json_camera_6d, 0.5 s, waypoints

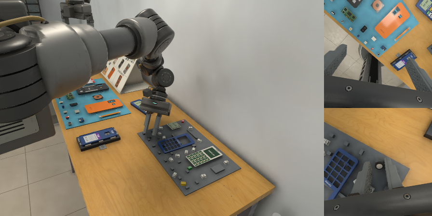R -46 89 827, -23 97 -7, -95 -21 25, 25. L -323 -278 856, -6 86 51, 89 27 -36, 110. Base. Camera 1384, 5 -86 -51
{"right": {"position": [-0.046, 0.089, 0.827], "rotation": [-0.228, -0.122, -0.966, -0.946, -0.206, 0.250], "gripper": 0.025}, "left": {"position": [-0.323, -0.278, 0.856], "rotation": [0.450, -0.431, 0.782, 0.891, 0.271, -0.363], "gripper": 0.110}, "base": [0.000, 0.000, 0.000]}

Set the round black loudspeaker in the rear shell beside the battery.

{"right": {"position": [-0.047, 0.102, 0.834], "rotation": [-0.221, -0.121, -0.968, -0.949, -0.202, 0.242], "gripper": 0.025}, "left": {"position": [-0.323, -0.278, 0.856], "rotation": [0.450, -0.431, 0.782, 0.891, 0.271, -0.363], "gripper": 0.110}, "base": [0.000, 0.000, 0.000]}
